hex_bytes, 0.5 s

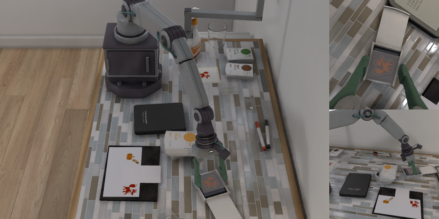R 129 1185 1013, 12 94 -33, -94 0 -34, 72. Camera 1229, -1 66 75, 100 1 0

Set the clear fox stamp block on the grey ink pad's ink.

7F37FF84080A80080121A
